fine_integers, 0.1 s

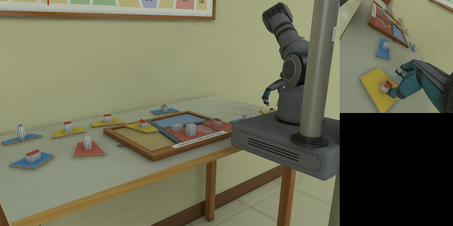R 339 -280 56, 0 0 -100, 65 76 0, 30, tips 13 18 105, 18 60 105, 3 60 106. Base. Camera -418 877 378, 76 -59 -27, -61 -79 0
33930,-28041,5588,-10873,-29430,-29,2963,1266,1809,10471,1769,6018,10498,309,6044,10550,0,0,0

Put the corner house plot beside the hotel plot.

34042,-28027,4862,-10871,-29436,-22,2979,1228,1812,10473,1771,6024,10496,341,6067,10554,-3,-4,1
